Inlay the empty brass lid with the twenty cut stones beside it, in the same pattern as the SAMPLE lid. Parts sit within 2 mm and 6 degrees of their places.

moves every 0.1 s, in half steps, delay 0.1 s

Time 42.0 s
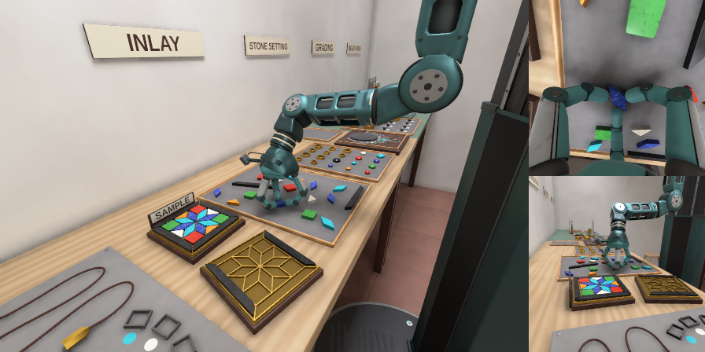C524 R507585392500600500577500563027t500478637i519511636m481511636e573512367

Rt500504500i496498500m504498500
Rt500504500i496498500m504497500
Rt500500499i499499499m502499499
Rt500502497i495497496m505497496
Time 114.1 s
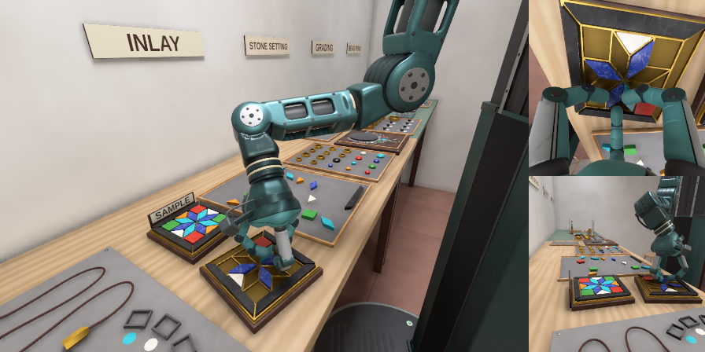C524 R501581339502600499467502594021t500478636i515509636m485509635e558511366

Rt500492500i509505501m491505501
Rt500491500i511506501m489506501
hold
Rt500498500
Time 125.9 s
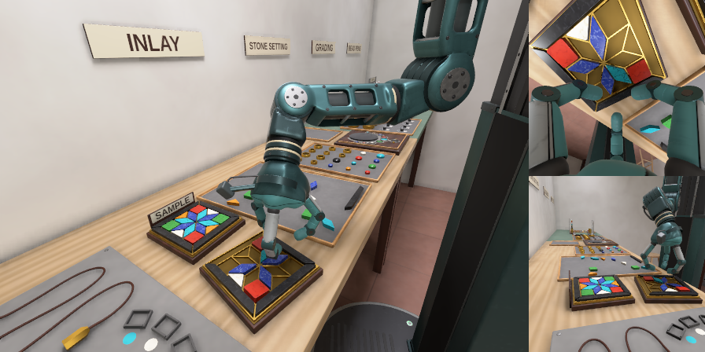C524 R507575345500600500532500595046t500469636i527516637m473516637e576512369

R559502613502486498500
R556506607502492498500
R553512599
R544520582
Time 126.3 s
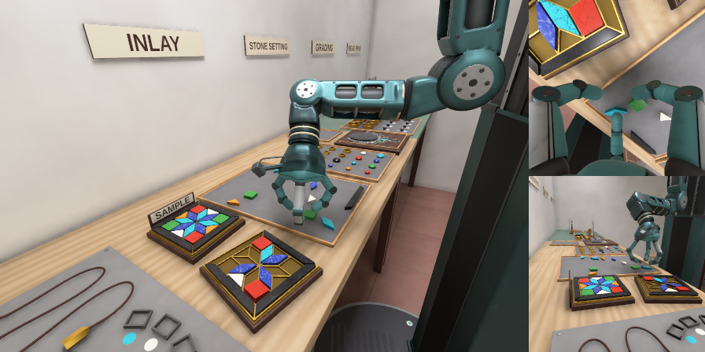C524 R519576367499600499523501597046t500469636i527516637m473516637e585511365

R532526559502502498500
R517526535502504498500
R505520516
R501512506
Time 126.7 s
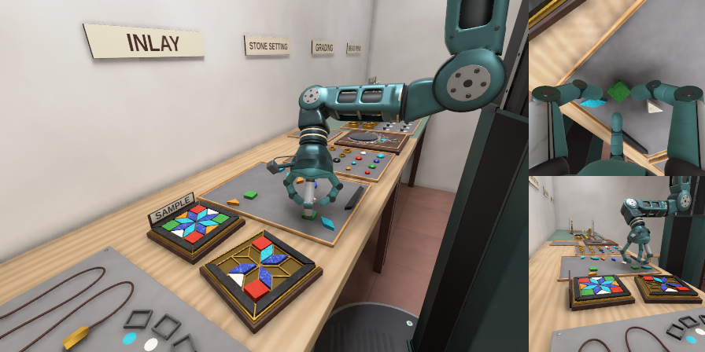C524 R524580378500600499525501597046t500469636i527516637m473516637e584510361

hold
R500502500
hold
hold
hold
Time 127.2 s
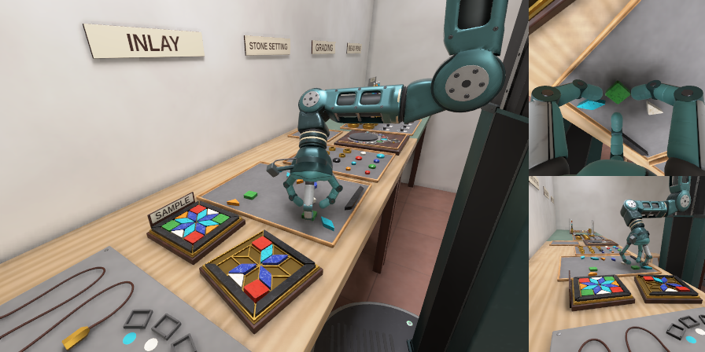C524 R524582378500600500525500597046t500469636i527516637m473516637e583511361

R498510500t500504500i495497500m504497500
R498520502500498500500
R498520502m504497500
R500512500t500504501i495497500m504497500
Ri495497500m504497500
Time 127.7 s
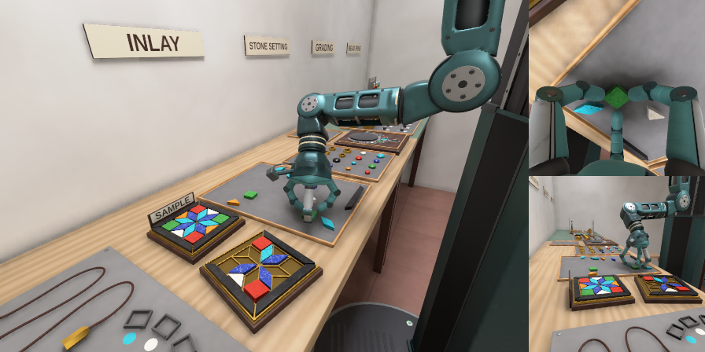C524 R524584379500600500524500597037t500472636i523513637m477513637e582511362

Rt500504500m504497500
R500500500t500504500i499500500m501500500
Rt500504499i500500499
Rt500500499i496498498m503498498
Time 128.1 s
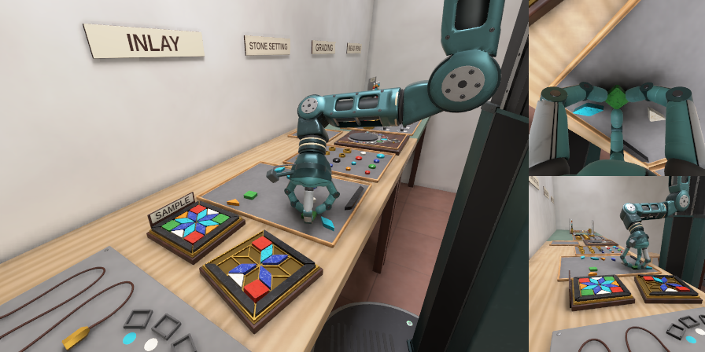C524 R524585379500600500524500597031t500476637i520512637m479512637e582511362

Rt500503497i492496496m507496496
Rt500505496i489494494m511494494
Rt500506496i489494493m512494493
Ri489494493
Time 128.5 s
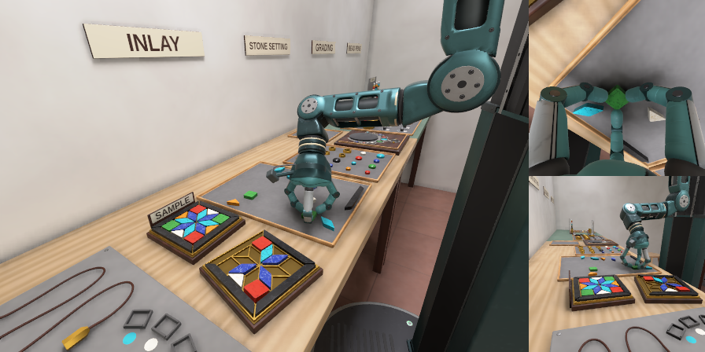C524 R524585379500600500524500597030t500477636i520511637m479512637e582511362

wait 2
R500500500
R500496500i488494493
R500492500
R500488498
R495484494
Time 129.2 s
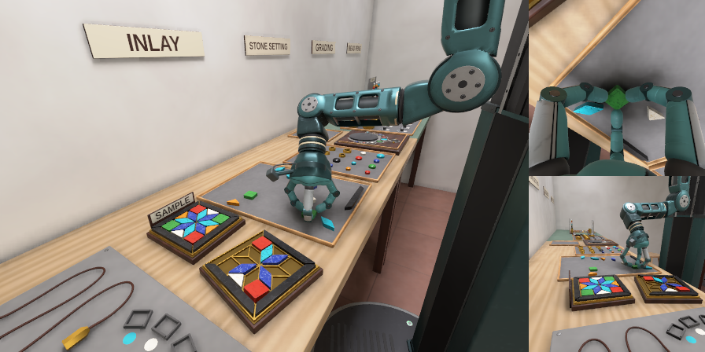C524 R524584379500600500524500597030t500477636i520511637m479512637e583511362

R487480487
R471478473500498498500
R456480458
R441482445500502498500
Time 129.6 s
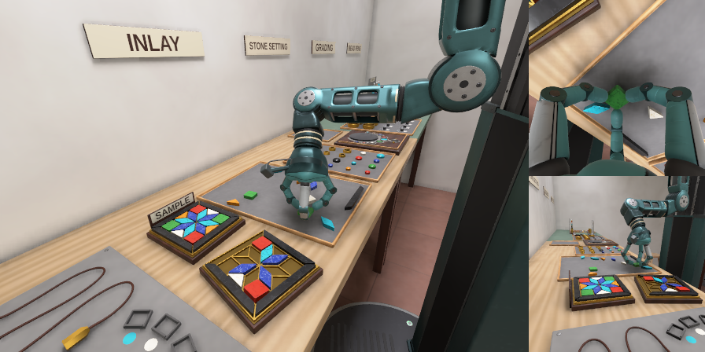C524 R520580374501600500523500597030t500477636i520511637m479512637e583511363

R434484438500504496500
R432490434500508496500
R432494434500512496500
R432498434500514496500
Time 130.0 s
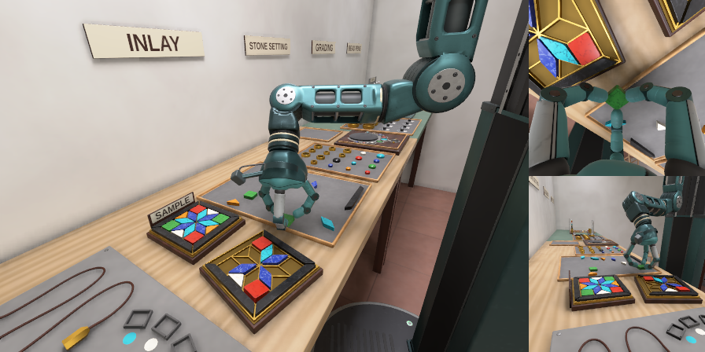C524 R507577362504600501527498596030t500477636i520511637m479512637e576512368

R434500434500516496500
R432500434500520498500
R432498434500522498500
R436500438500522498500
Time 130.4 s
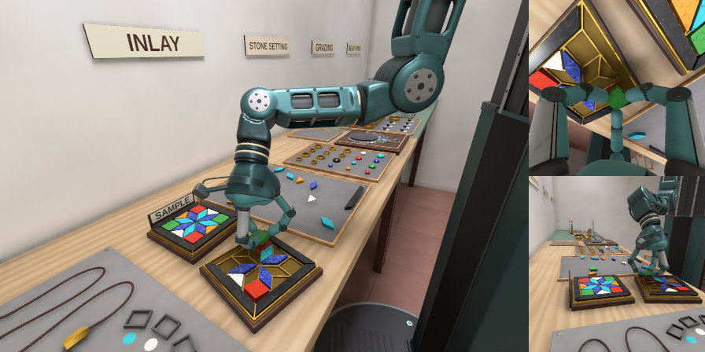C524 R493577348507600501539496592030t500477636i520511637m479512637e563511368

R440500441500520498500
R454502456500516498500t500505497i488495493m512494493
R469502471500512500500i488495493m512494493
R487504485i488495493m512494493
